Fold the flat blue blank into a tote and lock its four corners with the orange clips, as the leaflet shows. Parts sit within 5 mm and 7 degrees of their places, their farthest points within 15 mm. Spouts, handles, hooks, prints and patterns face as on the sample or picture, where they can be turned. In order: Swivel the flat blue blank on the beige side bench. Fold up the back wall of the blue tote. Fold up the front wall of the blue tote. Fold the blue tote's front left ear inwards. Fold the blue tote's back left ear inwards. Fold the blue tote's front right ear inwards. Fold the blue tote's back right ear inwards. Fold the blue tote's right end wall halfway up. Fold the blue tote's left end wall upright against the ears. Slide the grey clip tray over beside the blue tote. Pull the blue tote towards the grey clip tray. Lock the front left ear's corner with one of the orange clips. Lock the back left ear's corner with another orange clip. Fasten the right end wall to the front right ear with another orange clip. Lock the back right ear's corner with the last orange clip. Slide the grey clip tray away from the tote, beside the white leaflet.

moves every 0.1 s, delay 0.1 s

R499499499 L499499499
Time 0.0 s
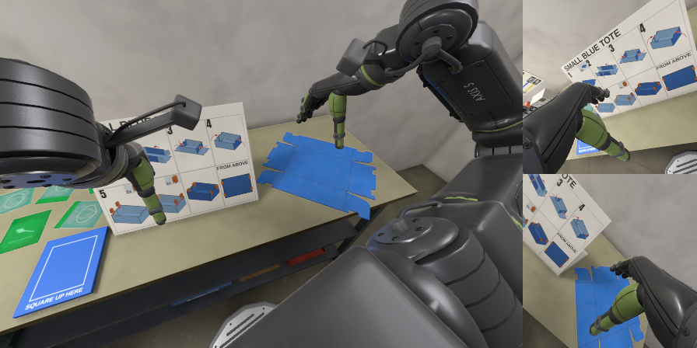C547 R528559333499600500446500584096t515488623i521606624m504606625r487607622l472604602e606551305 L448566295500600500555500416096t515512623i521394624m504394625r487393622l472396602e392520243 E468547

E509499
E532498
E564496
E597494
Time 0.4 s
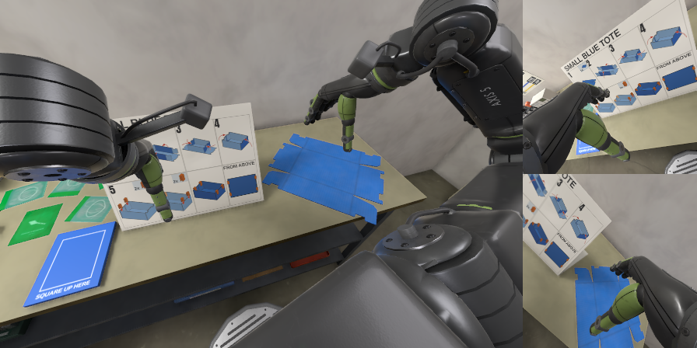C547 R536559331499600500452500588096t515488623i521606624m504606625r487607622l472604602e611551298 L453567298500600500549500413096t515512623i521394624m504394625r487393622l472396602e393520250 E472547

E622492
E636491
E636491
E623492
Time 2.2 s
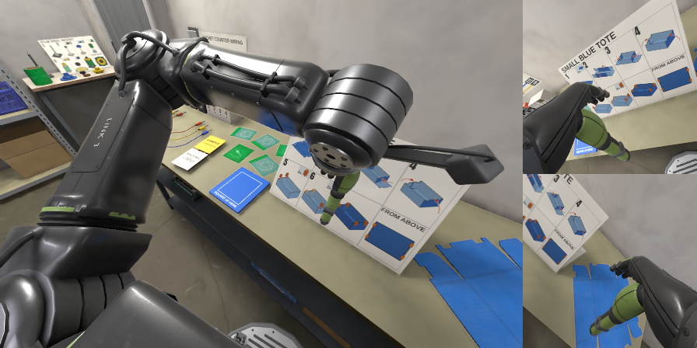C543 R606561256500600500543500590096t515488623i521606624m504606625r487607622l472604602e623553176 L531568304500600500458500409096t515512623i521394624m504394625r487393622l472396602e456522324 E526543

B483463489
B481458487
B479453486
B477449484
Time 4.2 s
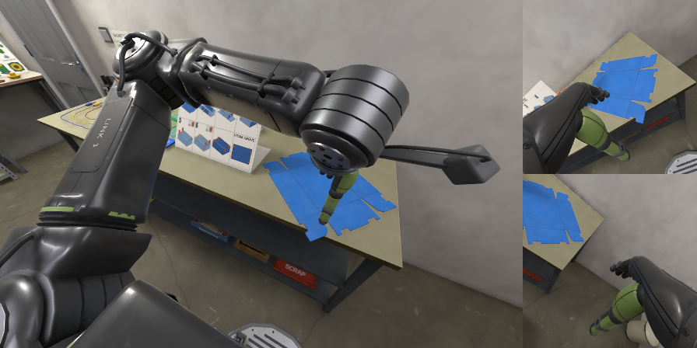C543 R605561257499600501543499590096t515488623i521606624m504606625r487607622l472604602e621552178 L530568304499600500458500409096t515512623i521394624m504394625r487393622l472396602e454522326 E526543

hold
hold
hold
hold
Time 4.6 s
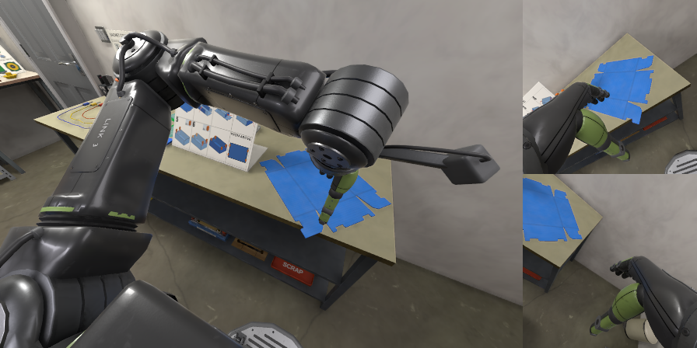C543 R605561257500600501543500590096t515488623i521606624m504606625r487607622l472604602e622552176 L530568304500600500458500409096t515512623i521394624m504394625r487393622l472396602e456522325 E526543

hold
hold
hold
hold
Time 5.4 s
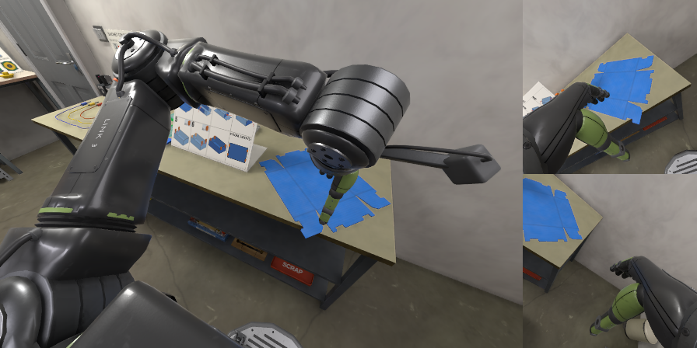C543 R605561258500600501542500591096t515488623i521606624m504606625r487607622l472604602e624553178 L529568305500600500459500409096t515512623i521394624m504394625r487393622l472396602e455522324 E525543

E416509
E411510
E428508
hold
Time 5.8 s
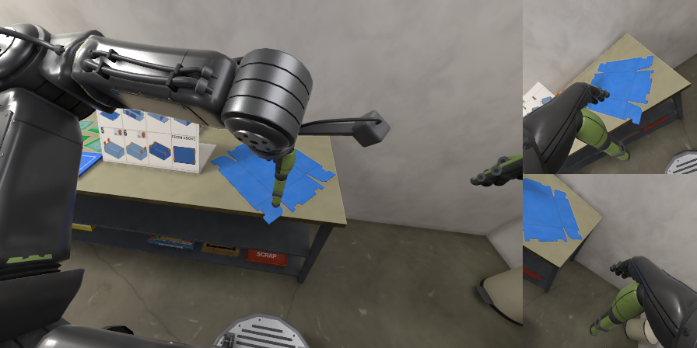C545 R588560292499600500510500600096t515488623i521606624m504606625r487607622l472604602e632552222 L502567311499600500491500400096t515512623i521394624m504394625r487393622l472396602e425521305 E506545

hold
hold
hold
hold
hold
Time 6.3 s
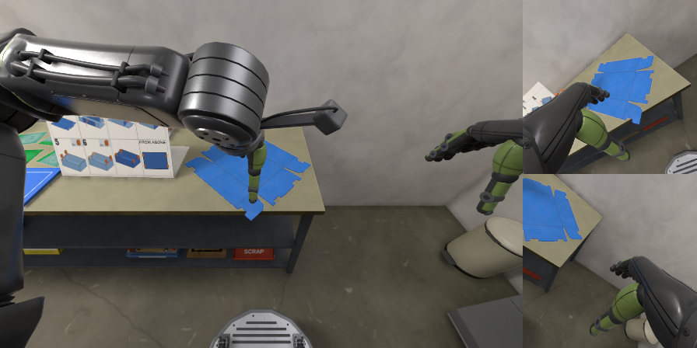C546 R581560301499600500499500600096t515488623i521606624m504606625r487607622l472604602e632552236 L493567311499600500502500400096t515512623i521394624m504394625r487393622l472396602e417521297 E500546

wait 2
R497499501500500503500
R492500503499501507500
R487501505497501513500
R483500506496502518500
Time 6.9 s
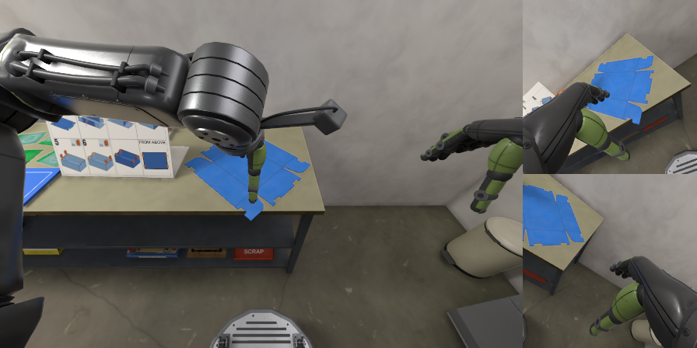C546 R579560302492600499500501600096t515488623i521606624m504606625r487607622l472604602e632552236 L493567311499600500502500400096t515512623i521394624m504394625r487393622l472396602e417521297 E500546

R478499509495503524500e500516511
R474497511493504529500e498518514
R470493514490504534500e498517514
R468488516487505538500e497517515
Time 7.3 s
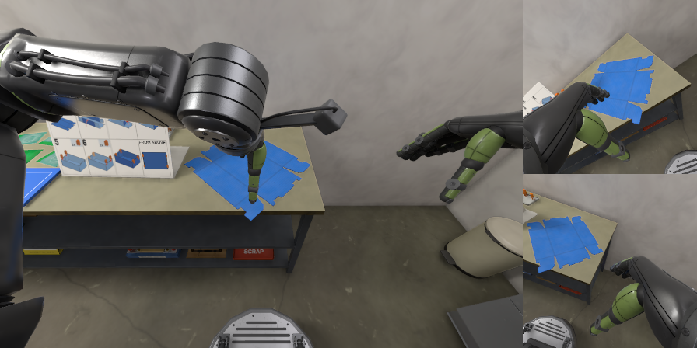C546 R568559305455589490502512599096t515488623i521606624m504606625r487607622l472604602e632557239 L493567311499600500502500400096t515512623i521394624m504394625r487393622l472396602e417521297 E500546

R467482519483507542500
R468476524479508545500e494521522
R471471529474508548500e492519524
R476468535469508549500e491518524
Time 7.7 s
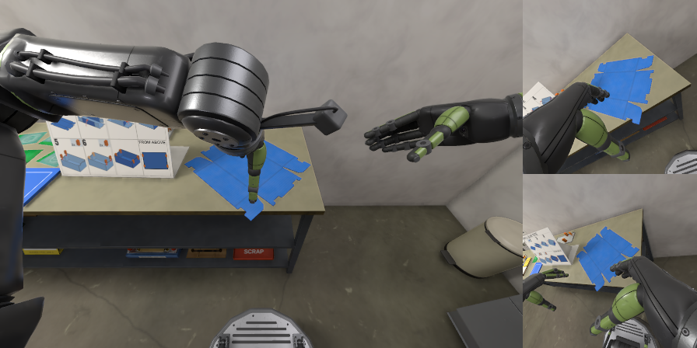C546 R552549314410538478495540591096t515488623i521606624m504606625r487607622l472604602e629565248 L493567311499600500502500400096t515512623i521394624m504394625r487393622l472396602e417521297 E500546

R481468543464508549500e489517526
R487471552459508549500e487515528
R491477560455507549500e485513529
R494487568451506547500e482510532
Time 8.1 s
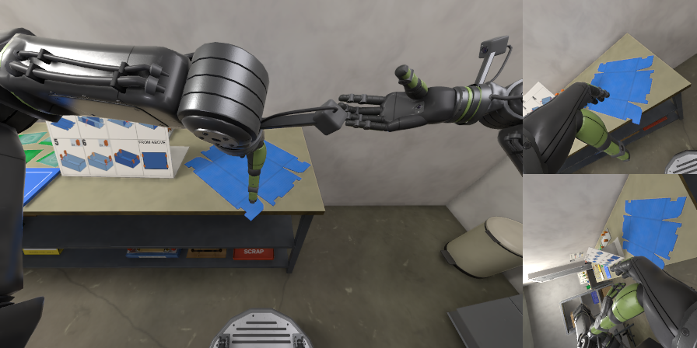C546 R545534335410457492461571559096t515488623i521606624m504606625r487607622l472604602e624573260 L493567311499600500502500400096t515512623i521394624m504394625r487393622l472396602e417521297 E500546

R494500575447504546500e479508534
R491511580444503546500e476505536
R490519578443503547500e474504535
R493522571445504547500e474505530
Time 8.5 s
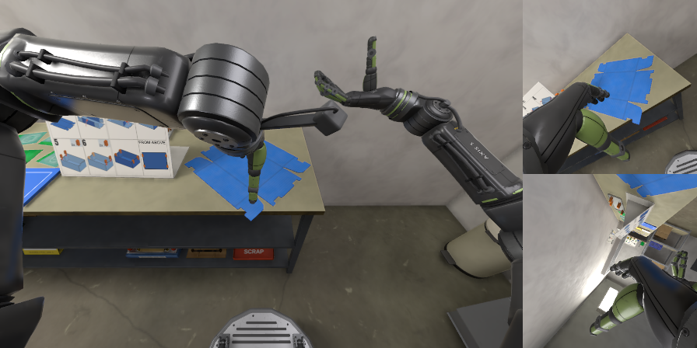C546 R543534371456425549416554507096t515488623i521606624m504606625r487607622l472604602e615576275 L493567310499600500502500400096t515512623i521394624m504394625r487393622l472396602e418520296 E500546

R499524561448505546500e476504525
R503528551450506544500
R504533542453507543500
R501537533455508541500
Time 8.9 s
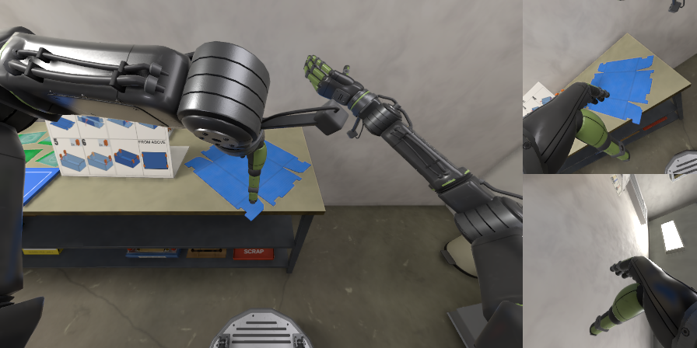C546 R545548399501471596401488497096t515488623i521606624m504606625r487607622l472604602e604577286 L493567310499600500502500400096t515512623i521394624m504394625r487393622l472396602e418520296 E500546

R496542525457508538500
R492542516460508536500e484496514
R489542508462509533500e485496512
R486539502465510530500e485496511
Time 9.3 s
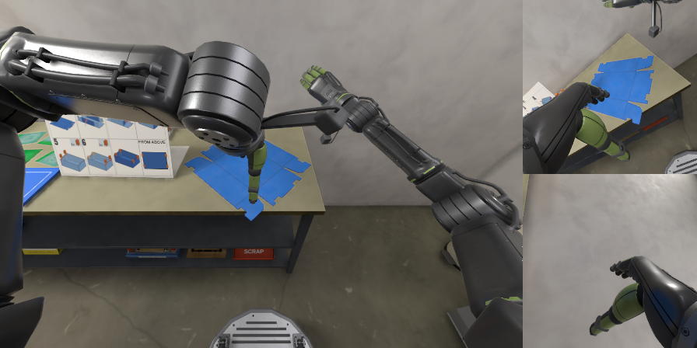C546 R543569409511538592423445532096t515488623i521606624m504606625r487607622l472604602e597577293 L493567310499600500502500400096t515512623i521394624m504394625r487393622l472396602e418520296 E500546

R484536497468509526500e485496511
R484532494471509523500e486496510
R484527491474509520500e487496509
R485523490478509516500e489496507
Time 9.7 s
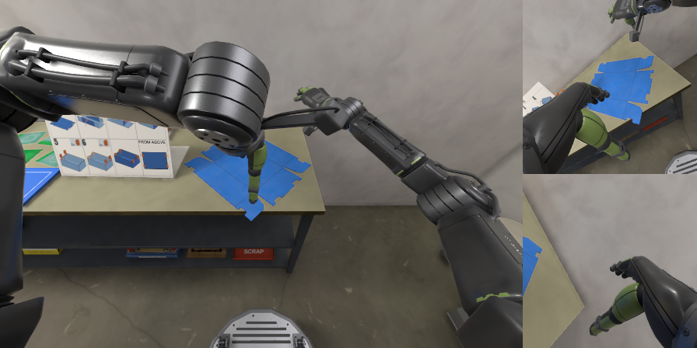C546 R536587406500578562452445569096t515488623i521606624m504606625r487607622l472604602e591575297 L493567310499600500502500400096t515512623i521394624m504394625r487393622l472396602e418520296 E500546

R487517490481507512500e490496506
R489513490485506509500e492497505
R492509492489505507500e494498504
R494506494493503505500
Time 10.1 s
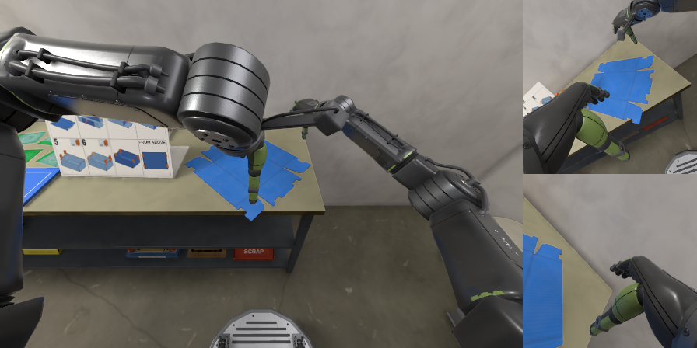C546 R531595401491591540469459586096t515488623i521606624m504606625r487607622l472604602e587574300 L493567310499600500502500400096t515512623i521394624m504394625r487393622l472396602e418520296 E500546

hold
R499499498499500500500
L500499499
hold
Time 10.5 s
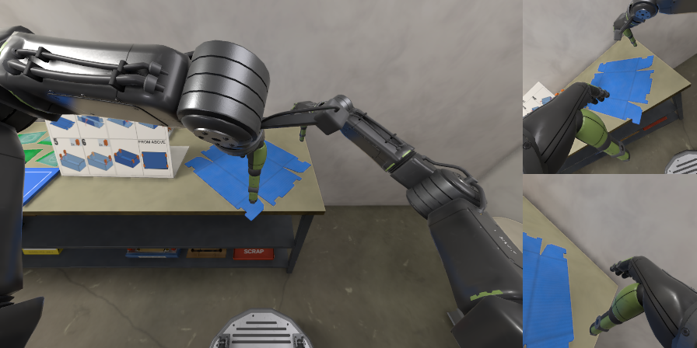C546 R530596400489593535472463588096t515488623i521606624m504606625r487607622l472604602e586573300 L493567310499600500502500400096t515512623i521394624m504394625r487393622l472396602e418520296 E500546

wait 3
R499498498
R499497498
hold
hold
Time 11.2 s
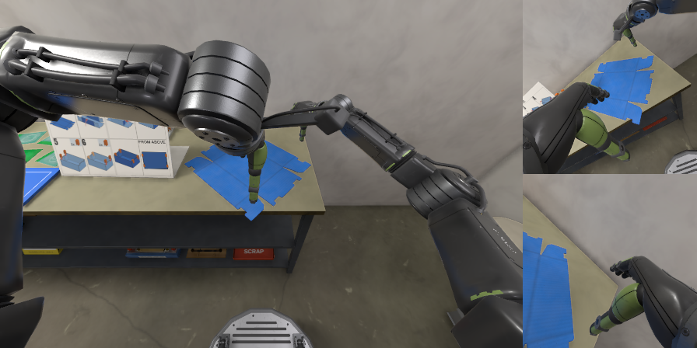C546 R530596400489593535472463588096t515488623i521606624m504606625r487607622l472604602e586573300 L493567310499600500502500400096t515512623i521394624m504394625r487393622l472396602e418520296 E500546

hold
Lt500501500i500499500
Lt500506498i500493497m500496498r500499499
Lt500514493i500484491m500489494r500492496l500496497
Lt502520487i500479485m500481487r500488493l499489492
Lt502518486i500483487m500481486r500481486l499485488
Lt499511490i500489489r500486489l498484486
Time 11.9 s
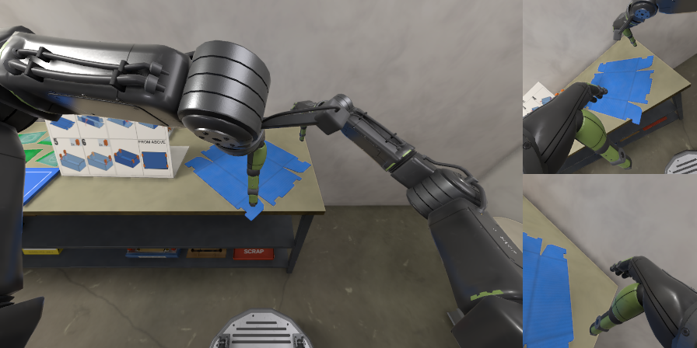C546 R530596400489593535472463588096t515488623i521606624m504606625r487607622l472604602e586573300 L493567310499600500502500400096t516525617i521381618m504384619r487386618l472393600e418520296 E500546

Lt499504495m500493494
Lt499502498r500494495
Ll499496495
R499508499 L496502507501501500500
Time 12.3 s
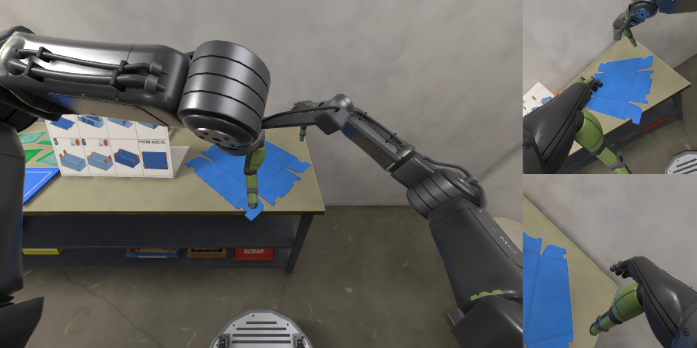C546 R530596400489593535472463588096t515488623i521606624m504606625r487607622l472604602e586573300 L493567310499600500502500400096t516536607i521371607m504370608r487372607l470378588e418520296 E500546

R500527499 L488509524504503501500
R500542500 L481514538506504502500
R500545500 L479516544507504501500
R500538499 L479516543508505501500
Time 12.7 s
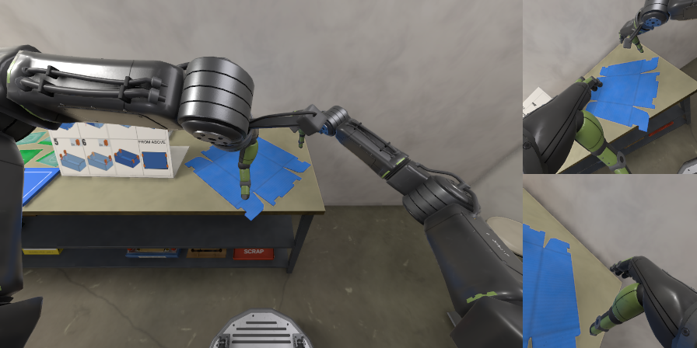C546 R530606400489593535472463588096t515488623i521606624m504606625r487607622l472604602e585578299 L489570320498600505498505400096t515537607i521370607m504370608r487369604l470376585e412525296 E500546

R500527498 L480516542508505502500e479518496
R499517498 L480515542508504502500e481515495
R500513499 L480515542508504501500
R500510499 L480516542507505501500
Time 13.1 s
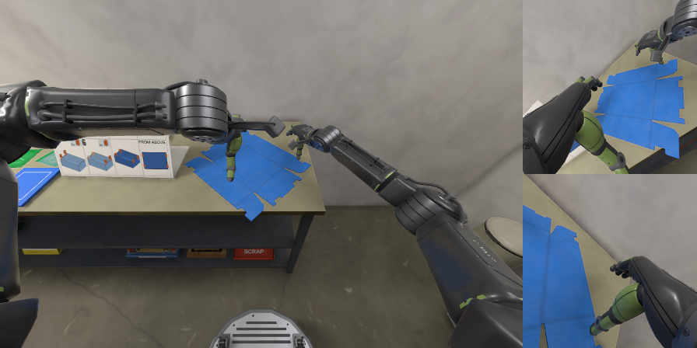C546 R530620400489593535472463588096t515488623i521606624m504606625r487607622l472604602e584585297 L480578339496599516491515402096t515537607i521370607m504370608r487369604l470376585e403533294 E500546

L480516543507505501500
L480516543508505501500e490517497
L480516543508504502500e493514498
L481515543508504502500e496515500
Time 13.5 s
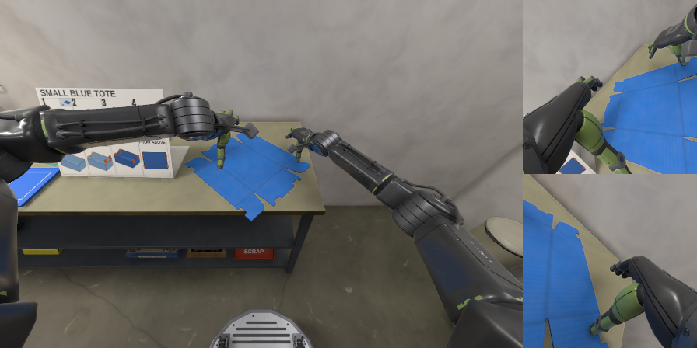C546 R530623400489593535472463588096t515488623i521606624m504606625r487607622l472604602e583586297 L471585358495597526483524404096t515537607i521370607m504370608r487369604l470376585e398541292 E500546

L481515543508505501500e498516501
L480515543508505501500e500516502
L480516543508505501500e502516503
L481516543508505501500e507515506
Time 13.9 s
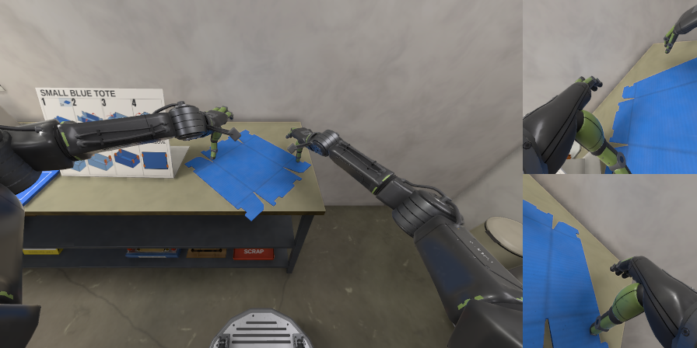C546 R530623400489593535472463588096t515488623i521606624m504606625r487607622l472604602e583586297 L461592378494593536476534409096t515537607i521370607m504370608r487369604l470376585e397547293 E500546

Re500497501 L481516543508504501500
L482515543507504501500
L482514543508505501500
L482518540508505501500
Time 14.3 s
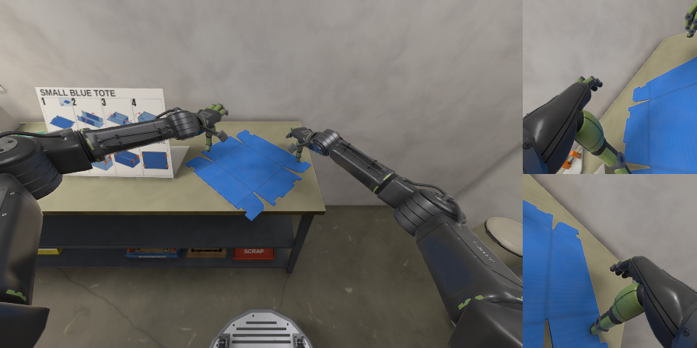C546 R530622400489593536472463588096t515488623i521606624m504606625r487607622l472604602e584585297 L452599397494589546469542415096t515537607i521370607m504370608r487369604l470376585e400553296 E500546

L484520536507504501500
L489524528505503500500
L495530515
L499530505
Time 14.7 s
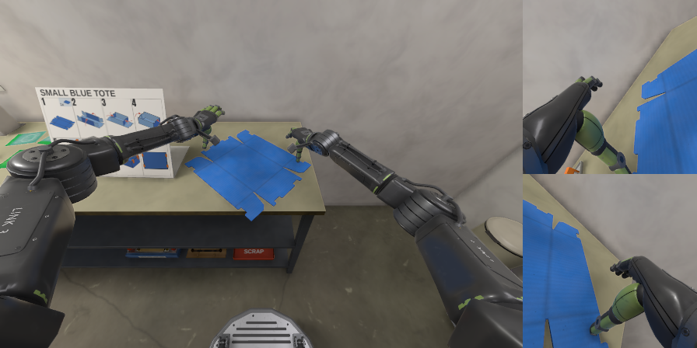C546 R530623400489593535472463588096t515488623i521606624m504606625r487607622l472604602e584585297 L445609413496584554462549421096t515537607i521370607m504370608r487369604l470376585e410561300 E500546

L500524500
L500516499
L502512498501500500500
L501509498t499500500
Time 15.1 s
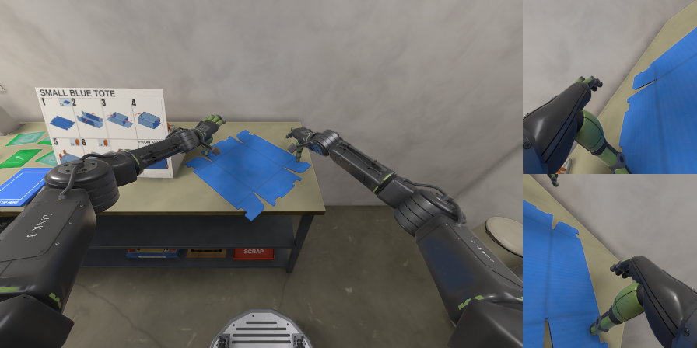C546 R530622400489593535472463588096t515488623i521606624m504606625r487607622l472604602e584585297 L444620415496584555462549422096t515537606i521370607m504370608r487369604l470376585e414569301 E500546

L500508498t500499500
hold
Lt503500500
Lt506501500
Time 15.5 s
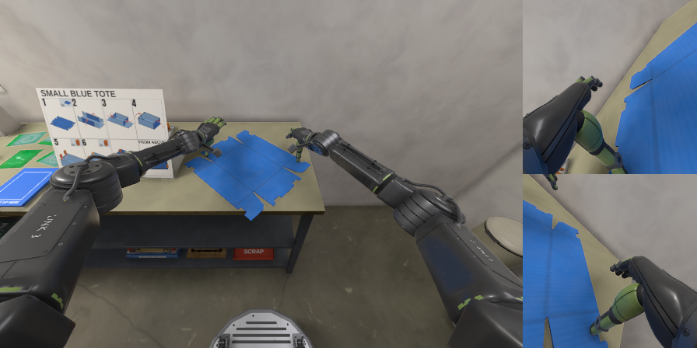C546 R530623400488593535472463588096t515488623i521606624m504606625r487607622l472604602e583585297 L445621415495584554462549421096t511535606i521370607m504370608r487369604l470376585e414570302 E500546

Lt507501500
hold
R500501499 L497505499t507502500
R500502500 L495504498t508502500
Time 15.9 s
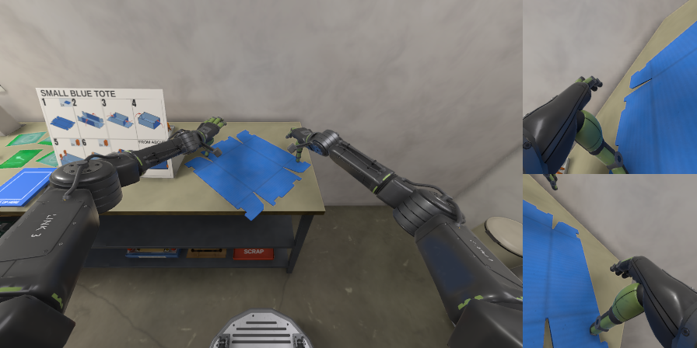C546 R530623400489593535472463588096t515488623i521606624m504606625r487607622l472604602e583585297 L444621415495584554462548421096t512535606i521370607m504370608r487369604l470376585e414570302 E500546

L494504497t508503499
R499501499 L494505495
L495506486501500498500t505505496
L495506474501500497500t504507495
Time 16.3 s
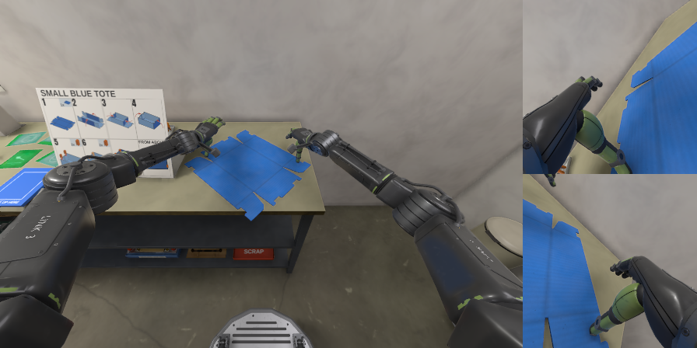C546 R530623400489593535472463588096t515487623i521606624m504606625r487607622l472604602e583585297 L443621414495584554462548421096t515532609i521370607m504370608r487369604l470376585e412570301 E500546

L497503467t505505496
L498503463501500497500t504505497e469518475
L500503461t504504497e472514475
L503503460500501497500t504503497
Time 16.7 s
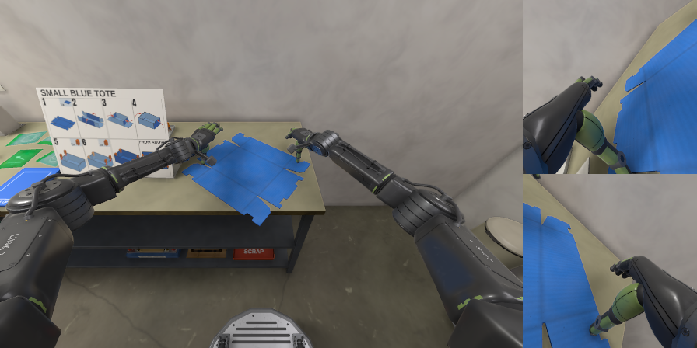C546 R530623400489593535472463588096t516488623i521606624m504606625r487607622l472604602e583585297 L443621401498585553463549421096t516537606i521370607m504370608r487369604l470376585e399575292 E500546

L505503459500501496500t507503497
Rt498500500 L506502459500500496500t504502497
L509502459500500497500
L511502459500501497500t500502498
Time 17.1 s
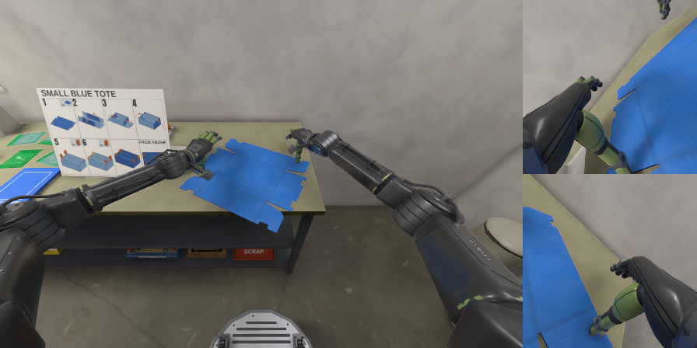C546 R530623400489593535472463589096t516488623i521606624m504606625r487607622l472604602e583585297 L445622384501585552464549421096t519538605i521370607m504370608r487369604l470376585e389579281 E500546

L513502460499501497500t499502498
L514502461499501497500t499502498e490506484
L516501461499500497500t499502498e492506486
L517501462499500497500e494506488
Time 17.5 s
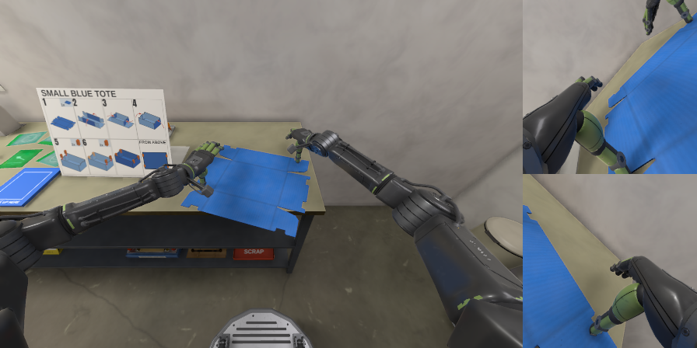C546 R530623400489593535472463589096t515488623i521606624m504606625r487607622l472604602e583585297 L450622368505586552464550421096t516537605i521370607m504370608r487369604l470376585e383581273 E500546

L519501464499501497500t500502498e496507490
L519501467499501497500t500502498e499507493
L519500470
R501498500 L518499473499501498500
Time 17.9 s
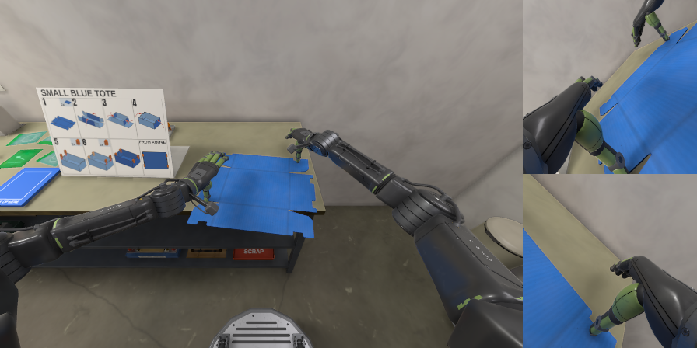C546 R530623400489593535472463589096t515487623i521606624m504606625r487607622l472604602e583585297 L458622354508586550465550421096t514537605i521370607m504370608r487369604l470376585e381584269 E500546

R500484499 L514489480498501499500
R499468498t499501500 L511479488497502502500
R496469496497500501500t500501500 L514486488494504505500t501500500
R492483494492499503500t501500500 L520501483490506507500t500500501
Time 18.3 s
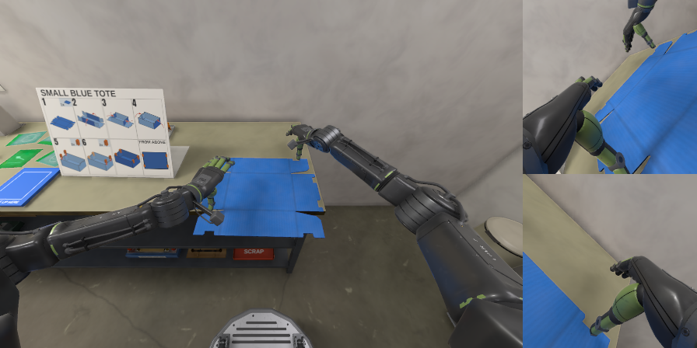C546 R530617400489593535472463588096t514488623i521606624m504606625r487607622l472604602e584583298 L464618346509587548464548420096t515537605i521370607m504370608r487369604l470376585e382583269 E500546

R488496493488498504500 L523509482488507508500t500499501
R487504492486498504500 L523511482487507509500t500499501
R486509491485498504500 L523511482487508509500e519494524
R485510491484498504500 L524511481488508509500e521494524
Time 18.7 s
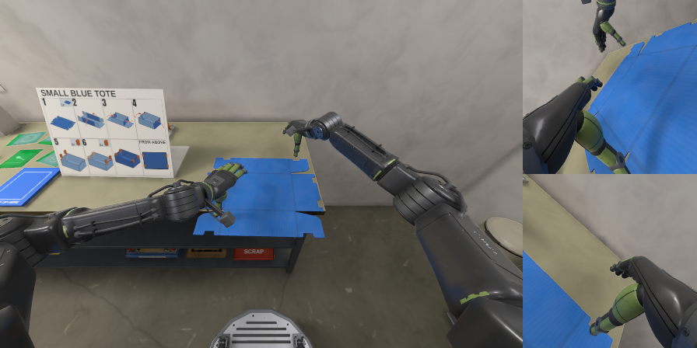C546 R525614397484597519471477593096t515488623i521606624m504606625r487607622l472604602e581579301 L473621338503595532452529417096t515537606i521370607m504370608r487369604l470376585e387581278 E500546

R485509491484498504500 L524510481488507509500
R485509490485499504500 L523511482488507508500
R491506493491499503500 L516512487491505506500
R497501497497500501500 L509512492496503503500
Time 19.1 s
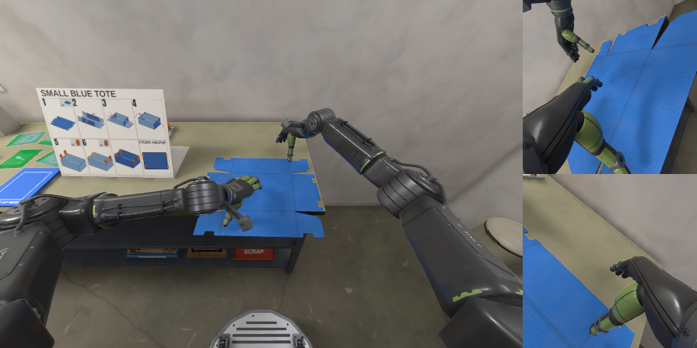C546 R518619392478597495470498595096t515488623i521606624m504606625r487607622l472604602e573577304 L483627330493599513440506420096t515536606i521370607m504370608r487369604l470376585e397580288 E500546

L504512495499501501500
L501512497
L500508499500500500500
hold
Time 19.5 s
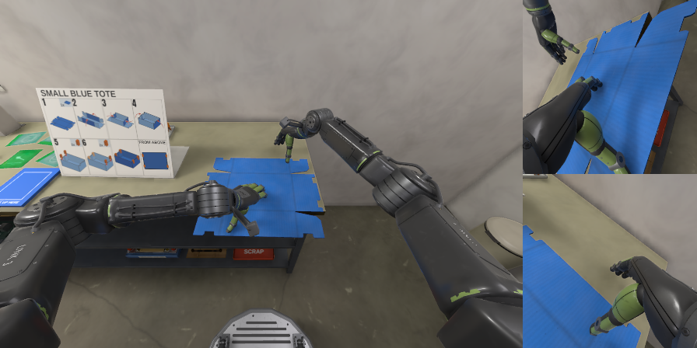C546 R517620391477597492470500595096t515488623i521606624m504606625r487607622l472604602e571577304 L485632328490599510438501422096t515537606i521370607m504369608r487369604l470376585e400582289 E500546

hold
hold
Lt500500501m501501501
hold
R501499499 Lt500499501i501501500
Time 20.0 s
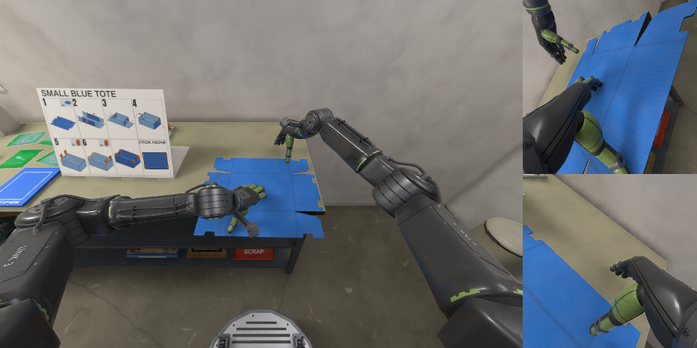C546 R517620392477597493470500595096t515488623i521606624m504606625r487607622l472604602e571577305 L485633328490599510438502422096t515537606i521370607m503369607r487369604l470376585e400583289 E500546

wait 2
Lm501501502
hold
Rt503502501i500502499
Rt529519502i501510496m500507499r500502499 Li500500501m502501502
Rt554549492i503526485m500518496r499512496l498503498
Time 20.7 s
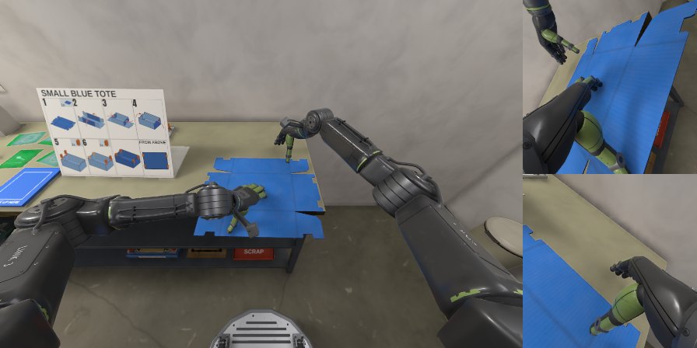C546 R517620392477597493470500595096t516488623i521606624m504606625r487607622l472604602e571577305 L485633328491599511438503422096t515537606i521370606m504369608r487369604l470376585e399583289 E500546

Rt556577472i505533477m500532489r497520491l494509493 Lm502502501
Rt524590455i505528477m500537480r496532480l490515487
Rt491572458m501524485r496525482l490518483 Lt499499501
Rm501511491l493512488
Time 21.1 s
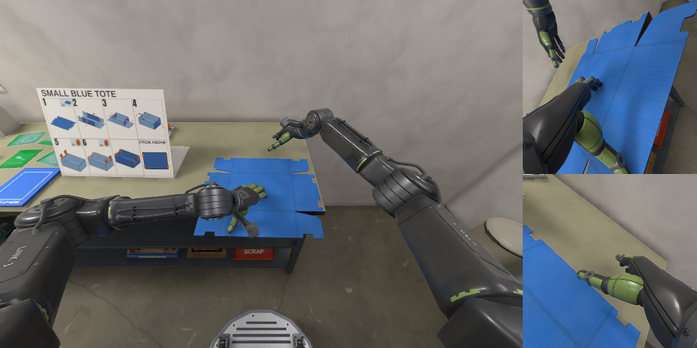C546 R518620392477597493470500595061t580561600i525635607m504638615r485628612l467611598e571577305 L485633328491599511438503422096t515537606i521370607m504369608r487369604l470376585e399583289 E500546

Rt488514492i500504496m500505496r499501499l497503496
Rt493504500i499486509m500495504r500494505l499500500
Rt500499501i497462513m500471514r502479512l501491507
Rt501497503i497450507m500446511r503458512l504474512
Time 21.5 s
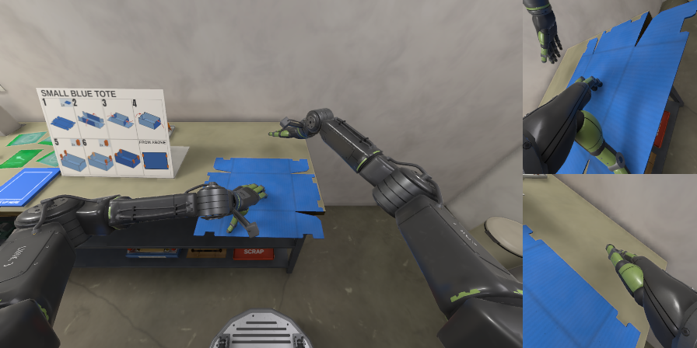C546 R517620392477597493470500595029t561601576i526639603m504650606r483640603l461621588e571577305 L485633328491599511438502421096t515536606i521370607m504369608r487369604l470376585e399583289 E500546

Rt506495503i498457494m500445499r503450502l507457507
Rt503497502m500464492r502460493l506460498 Lm501503502
Rr501480493 Lt500499501i500501500
Rt502498501i500497498r501493497
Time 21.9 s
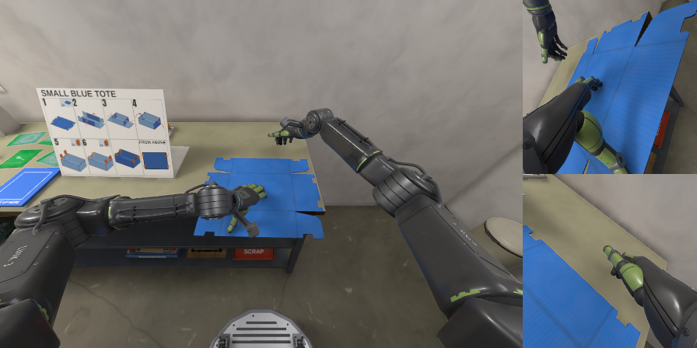C546 R517620392477597493470500595000t564597579i523583607m504589613r486586610l467579597e571577305 L485633328491599511438502421096t515536606i521370607m504369608r487369604l470376585e399583289 E500546

Rt501499500r500497498l501496497
R499502499t500499500 L499502499501500501500
R495506499r500499499 L499502499505500501500
R492510498 L500502498508500500500
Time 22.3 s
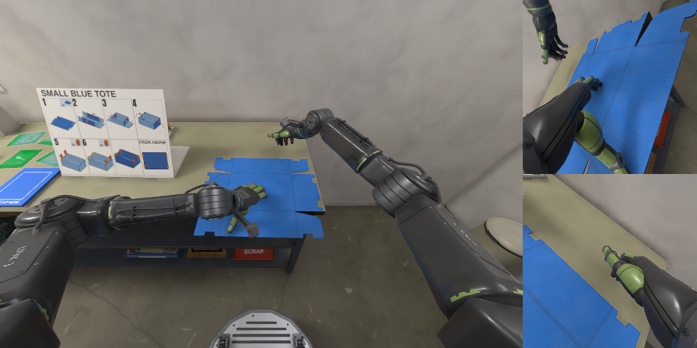C546 R517620392477597493470500595000t564596579i523581605m505585611r487578606l469569592e571577305 L485633328490599512438503422096t515536606i521370607m504369608r487369604l470376585e399583289 E500546

R491510498500501500500 L500502498510500500500
R491510498 L499502498511500500500
R491511498500501500500 L499501498511500500500
R493509499 L499501499509500500500t500499500e499504497
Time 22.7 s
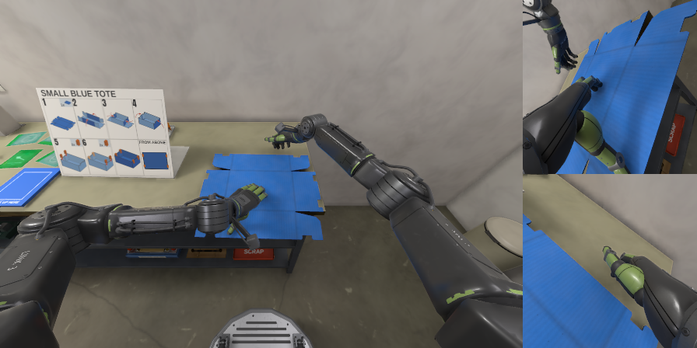C546 R514625391477597493471500596000t564596579i523581605m505585611r487578606l469569591e568579304 L485633328490596525438514423096t515536606i521371607m505370609r487369604l470376585e399587286 E500546

R496503499 L500501499m500501500
Li500499500
Lt501499501
hold
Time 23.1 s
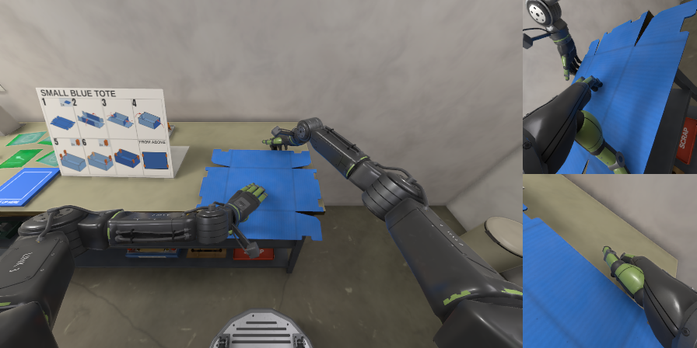C546 R512628391477597493471500596000t564596579i523581605m505585612r487578606l469569591e567580304 L485633328490594533438520424096t515536606i521370607m505371609r487369604l470376585e399587286 E500546

R500500495
R499501488 Li500501500m499500500
R499501481e519505493
R500501475
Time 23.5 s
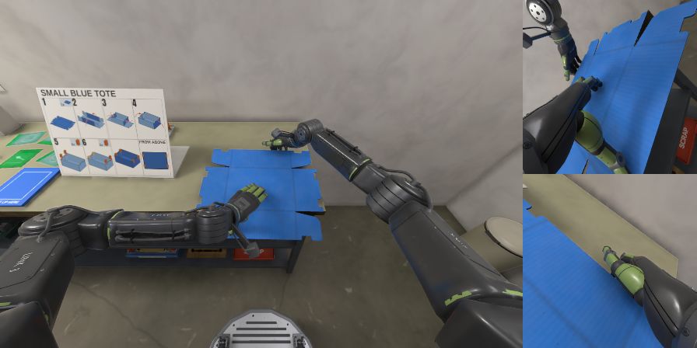C546 R511628388477597493471500596000t564596579i523581605m505585612r487578606l469569591e569581303 L485633328490594533438520424096t515536606i521370607m504370608r487369604l470376585e399587286 E500546

R500500477 L499500500499500500500t501500501
R500499487 L499500500494500500500
R500498495 L499500500490499500500m500499500
R499497498 L499501501489499500500m500500501
